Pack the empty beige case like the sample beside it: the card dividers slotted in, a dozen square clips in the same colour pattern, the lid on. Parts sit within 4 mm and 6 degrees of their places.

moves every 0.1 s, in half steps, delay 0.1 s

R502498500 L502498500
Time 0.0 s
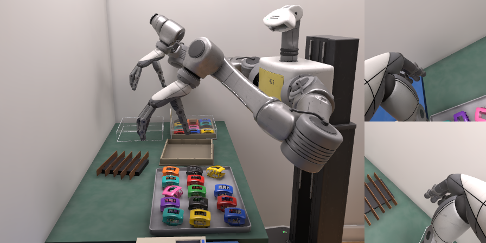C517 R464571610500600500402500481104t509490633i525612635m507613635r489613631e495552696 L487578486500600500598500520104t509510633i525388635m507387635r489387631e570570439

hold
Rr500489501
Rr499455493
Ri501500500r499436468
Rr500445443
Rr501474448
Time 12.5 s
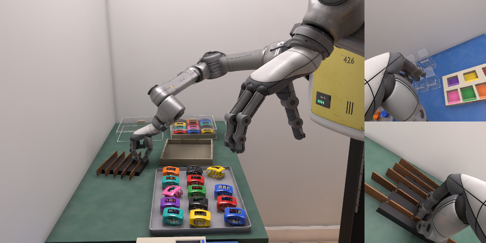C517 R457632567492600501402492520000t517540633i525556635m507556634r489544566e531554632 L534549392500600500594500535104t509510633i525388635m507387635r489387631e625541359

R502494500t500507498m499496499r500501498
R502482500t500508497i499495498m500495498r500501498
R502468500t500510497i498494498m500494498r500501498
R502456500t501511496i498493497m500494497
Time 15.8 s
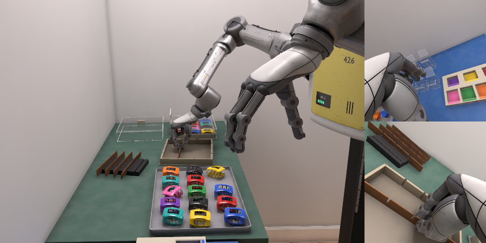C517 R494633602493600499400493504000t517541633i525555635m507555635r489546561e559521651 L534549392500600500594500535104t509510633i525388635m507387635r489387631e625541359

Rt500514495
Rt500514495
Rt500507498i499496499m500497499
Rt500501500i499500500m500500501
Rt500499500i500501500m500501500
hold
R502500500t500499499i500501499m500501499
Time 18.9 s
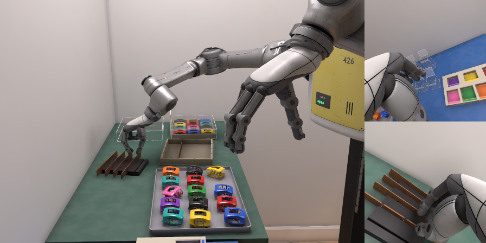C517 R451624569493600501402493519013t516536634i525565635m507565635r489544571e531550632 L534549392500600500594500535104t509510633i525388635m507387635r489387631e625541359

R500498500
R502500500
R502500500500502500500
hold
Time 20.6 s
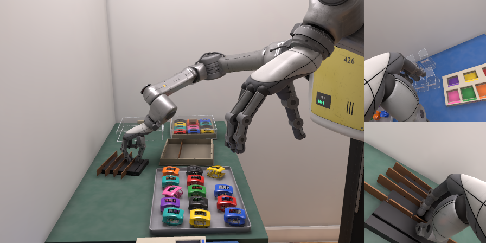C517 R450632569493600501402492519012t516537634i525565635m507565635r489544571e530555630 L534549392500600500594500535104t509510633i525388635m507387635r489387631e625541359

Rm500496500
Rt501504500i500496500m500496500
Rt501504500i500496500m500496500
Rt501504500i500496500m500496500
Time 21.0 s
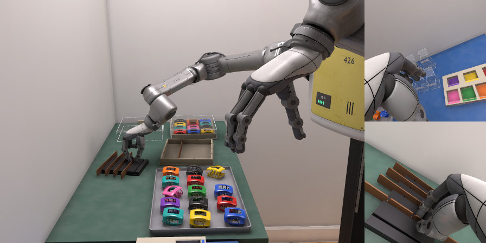C517 R450632569493600501402492519002t517541634i526560635m507559635r489544571e530555630 L534549392500600500594500535104t509510633i525388635m507387635r489387631e625541359

Ri500495500m500496500
Rt501506498i499498499m500498499
Rt501513495i498496498m499495497r500500497
Rt502518493i498494497m499493496
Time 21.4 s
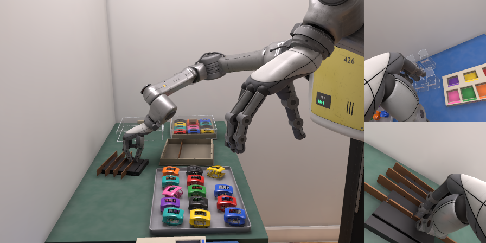C517 R450632569492600501402492519000t517542635i526558636m507558636r489544571e530555630 L534549392500600500594500535104t509510633i525388635m507387635r489387631e625541359

Rt501516494m499493496r500500497
Rt501516494i499492497m500492496r500500497
Rt501515494r500500497
Rt501515494r500500497
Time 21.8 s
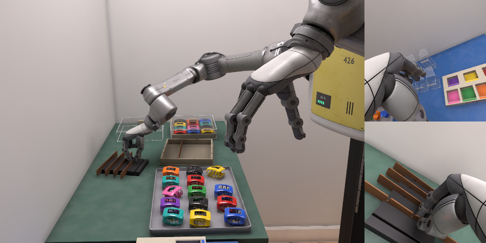C517 R450632569492600501402492519000t518544634i526558635m507557635r489544567e530555630 L534549392500600500594500535104t509510633i525388635m507387635r489387631e625541359

Rt501516494r500501497
R502498500t501515494r500501497
R502492500t501515494r500501497
R502480498t501515494r500501497
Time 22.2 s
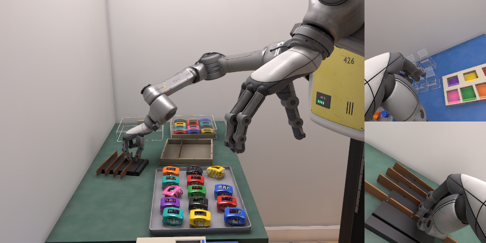C517 R450632569492600501402492519000t518544634i526558635m507557635r489545563e530555630 L534549392500600500594500535104t509510633i525388635m507387635r489387631e625541359

R502466498t501516494
R502456500t501515494r500501499
R506454503t501515494
R517466507t501515494
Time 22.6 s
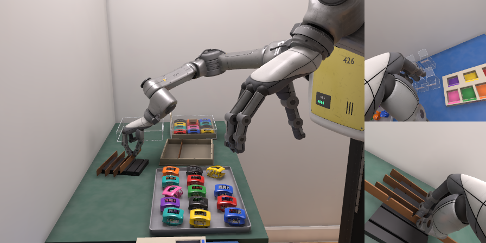C517 R450625569492600501402492519000t518544634i526558635m507557635r489546561e530552631 L534549392500600500594500535104t509510633i525388635m507387635r489387631e625541359

R533480517500498500500t501515494
R561490532500496500500t501515494
R586496548500494500500t501515494
R603498557500494500500t501515494
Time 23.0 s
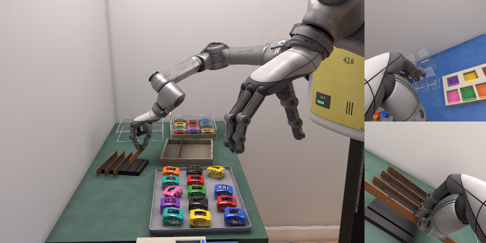C517 R460621574492600501402492517000t518544634i526558635m507557635r489546561e535545637 L534549392500600500594500535104t509510633i525388635m507387635r489387631e625541359

R613498559500494498500t501515494
R615500559500494498500t501515494
R614502561500492498500t501515494
R614504561498492498500t501515494
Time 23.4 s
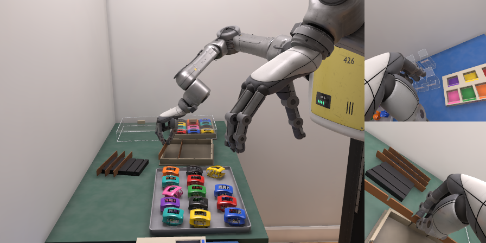C517 R484621587491600501401491512000t518544634i526558635m507557635r489546561e550530647 L534549392500600500594500535104t509510633i525388635m507387635r489387631e625541359

R611506557498494498500t501515494
R594506549500494498500t501515495
R572506537t501515495
R546504523500498498500t501515494
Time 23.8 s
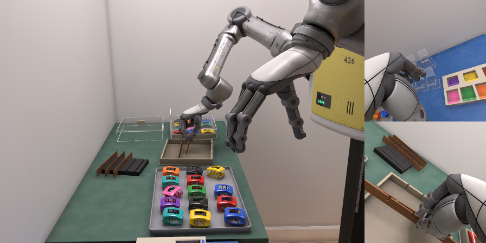C517 R506623599492600500401492507000t517544634i526558635m507557635r489546561e562512650 L535549392500600500594500535104t509510633i525388635m507387635r489387631e625541359

R522502512t501515494
R509500506t501515494
Rt501515494
Rt501515494
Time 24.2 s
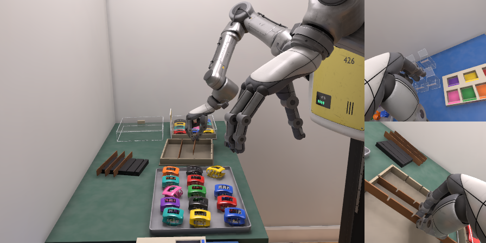C517 R510623601492600500401492507000t518544634i526558635m507557635r489546561e564507649 L534549392500600500594500535104t509510633i525388635m507387635r489387631e625541359

Rt501515494
R502500500t501515494
R502502500500498498500t501515494
R502506500501496496500t501515494
R502514502t501515495
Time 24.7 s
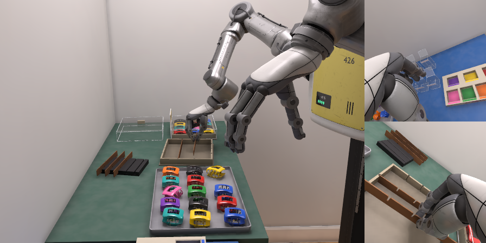C517 R510624601494600500400494506000t518544634i526558635m507557635r489546561e564508649 L534549392500600500594500535104t509510633i525388635m507387635r489387631e625541359

R502520502498498498500t501515495
R502524500t501515495
R502524500t501515494
R502522500t501515494
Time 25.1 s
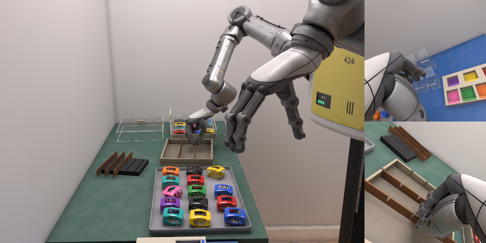C517 R510629601495600500400495504000t517544634i526558635m507557635r489546561e563511650 L534549392500600500594500535104t509510633i525388635m507387635r489387631e625541359

R502520498t501515494
R504514499t501515494
R502508500t501515494
Rt501515494
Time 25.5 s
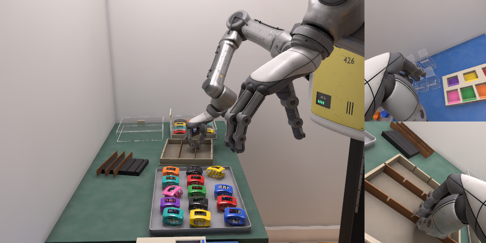C517 R510633601495600500400495505000t518544634i526558635m507557635r489546561e562516651 L534549392500600500594500535104t509510633i525388635m507387635r489387631e625541359

R502500500t501515494
Rt501515495
Rt501515495
Rt501511496i498494497m499494497
Rt500504498i499498499m500498499
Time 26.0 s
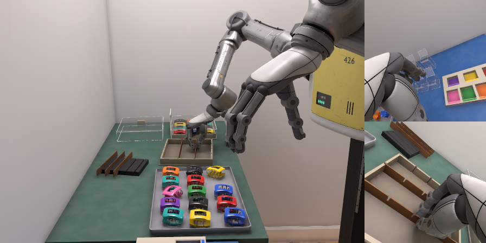C517 R510633601495600500400495505000t517544634i526558635m507557635r489546561e562516651 L534549392500600500594500535104t509510633i525388635m507387635r489387631e625541359

Rt500500499i500501500m500501500
Rt500499500
Ri500501500m500501500
Rt500499500i500501500m500501500
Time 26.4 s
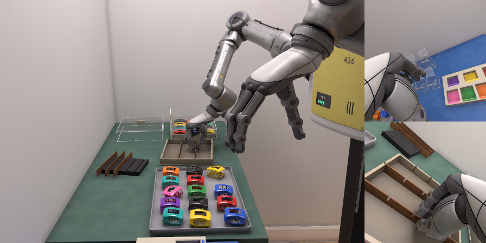C517 R510633601495600500400495504000t517542634i526559635m507559635r489546561e562516651 L534549392500600500594500535104t509510633i525388635m507387635r489387631e625541359

Rt500498500i500503500m500503500
Rt499496500i500504500m500504500
Rt500497500r500500501
Rm500502500r500498505
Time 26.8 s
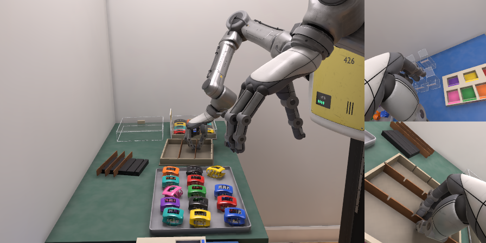C517 R510633601495600500400495505006t517540634i526562635m507562635r489546561e562516651 L534549392500600500594500535104t509510633i525388635m507387635r489387631e625541359

Rt500499500r500499506
R502494500r500499506
R502490500r500499506
R502478500t500499500
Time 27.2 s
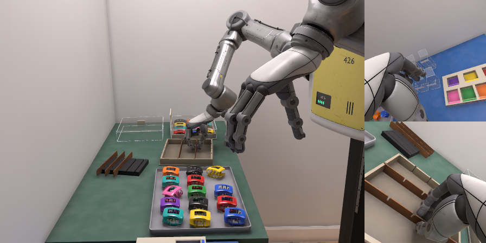C517 R510632601495600500400495505009t517538634i526563635m507563635r489545567e562516651 L534549392500600500594500535104t509510633i525388635m507387635r489387631e625541359

R502468498t500498500i500502500m499502500r500499503
R502462498
R496460497
R478472488500502500500
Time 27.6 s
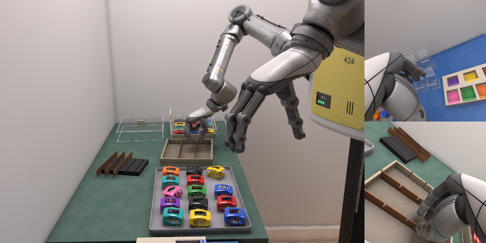C517 R510626601495600500400495505012t516537634i526565635m506565635r489543571e563510650 L534549392500600500594500535104t509510633i525388635m507387635r489387631e625541359

R456486477
R424496463500504500500
R398498449500508502500
R385498441500508502500
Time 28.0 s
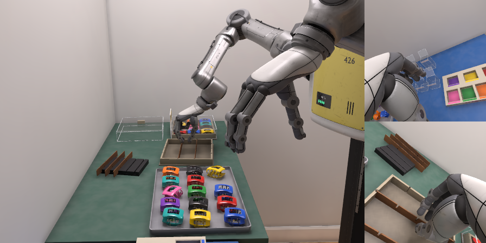C517 R497623595495600500400495507012t516536634i526565635m506565635r489543571e561514650 L534549392500600500594500535104t509510633i525388635m507387635r489387631e625541359

R382498438500508502500e431598478
R380498436501508504500e420596462
R382500436501508504500e420588450
R382502438501508504500
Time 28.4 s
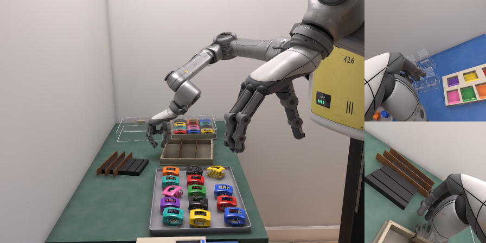C517 R470623581495600501401495513013t516536634i526565635m506565635r489543571e546536645 L534549392500600500594500535104t509510633i525388635m507387635r489387631e625541359

R385502441501506504500
R400504448501506504500
R421504458501506504500
R450502476
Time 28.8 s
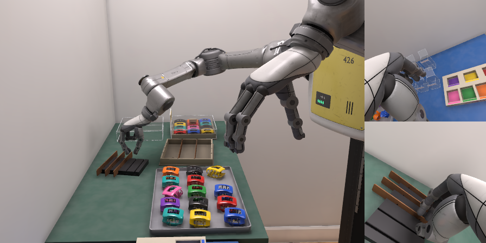C517 R447624569494600501402494518013t516536634i526565635m506565635r489543571e530551631 L534549392500600500594500535104t509510633i525388635m507387635r489387631e625541359

R476500489499502504500
hold
hold
R502498502
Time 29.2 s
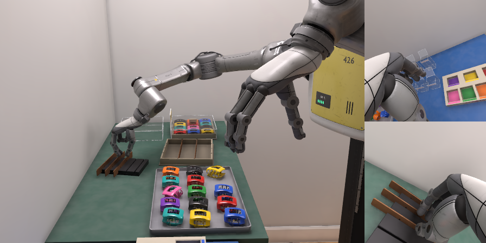C517 R442625566493600501402493520013t516536634i526565635m506565635r489543571e526554626 L534549392500600500594500535104t509510633i525388635m507387635r489387631e625541359

hold
hold
R502498500
hold
R502498502
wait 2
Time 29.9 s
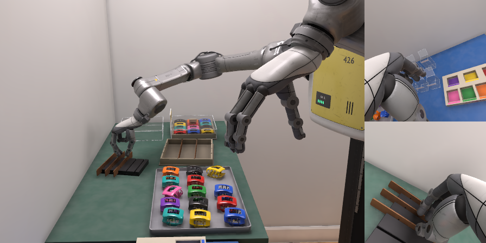C517 R441625567493600501402492520013t516536634i526565635m506565635r489543571e526554626 L534549392500600500594500535104t509510633i525388635m507387635r489387631e625541359

hold
R502506498
R500514498
R500526500
R500534500
